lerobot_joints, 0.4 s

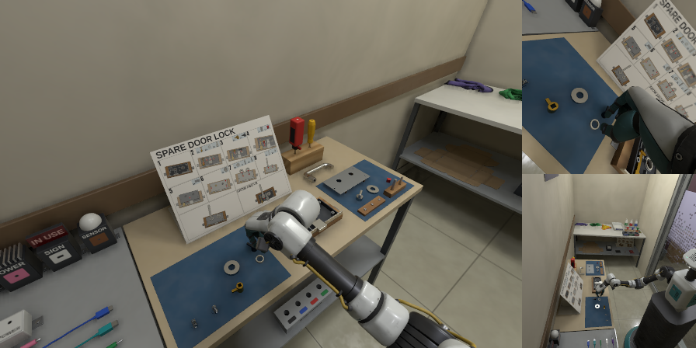R joints 19 29 97 28 -76 3, 531 -385 864, 0 0 -100, 100 2 0, 3, tips 15 33 124, 16 60 126, 7 43 74, -10 40 66, -22 39 60. Torso joints 338. Base. Camera 234 -66 1452, 52 -59 -61, -76 -65 -3
{"j1.pos": 19.3, "j2.pos": 28.9, "j3.pos": 97.2, "j4.pos": 28.4, "j5.pos": -76.2, "j6.pos": 2.7, "grip.pos": 4, "thumb_x.pos": 14.8, "thumb_y.pos": 33.2, "thumb_z.pos": 124.2, "index_x.pos": 15.7, "index_y.pos": 60.0, "index_z.pos": 125.6, "middle_x.pos": 6.6, "middle_y.pos": 43.3, "middle_z.pos": 73.9, "ring_x.pos": -10.0, "ring_y.pos": 40.3, "ring_z.pos": 65.8, "little_x.pos": -21.6, "little_y.pos": 39.0, "little_z.pos": 59.7, "t1.pos": 337.8, "forward.pos": 0.0, "left.pos": 0.0, "turn_left.pos": 0.0}

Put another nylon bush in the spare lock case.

{"j1.pos": 18.8, "j2.pos": 28.4, "j3.pos": 96.4, "j4.pos": 28.0, "j5.pos": -74.9, "j6.pos": 2.3, "grip.pos": 3, "thumb_x.pos": 14.8, "thumb_y.pos": 33.8, "thumb_z.pos": 124.8, "index_x.pos": 15.3, "index_y.pos": 60.4, "index_z.pos": 126.0, "middle_x.pos": 6.6, "middle_y.pos": 43.7, "middle_z.pos": 73.7, "ring_x.pos": -9.7, "ring_y.pos": 40.6, "ring_z.pos": 66.3, "little_x.pos": -21.3, "little_y.pos": 39.3, "little_z.pos": 59.1, "t1.pos": 337.8, "forward.pos": 0.1, "left.pos": 0.0, "turn_left.pos": 0.0}
